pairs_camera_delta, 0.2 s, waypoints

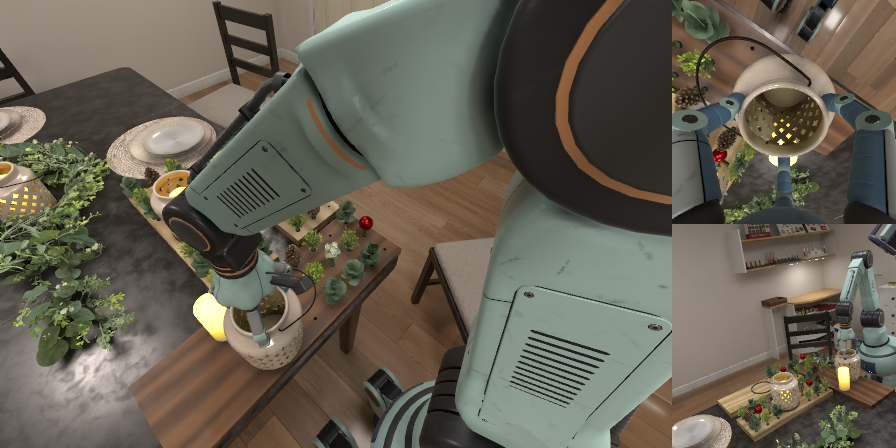R -133 146 527, 1 64 77, -67 58 -47, 91, tips 0 -55 147, 46 27 146, -46 26 146. Base. Head -42 50. Camera 676, 0 -64 -76

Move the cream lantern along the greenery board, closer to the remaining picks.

position x=+0 y=+2 z=+3 rotation rx=+0.4 ry=+0.3 rz=+0.4 grip=-15 thumb thumb_x=+0 thumb_y=+34 thumb_z=-7 index index_x=-44 index_y=-26 index_z=-16 middle middle_x=+44 middle_y=-23 middle_z=-16 | base forward=+0 left=+0 turn_left=+0.0
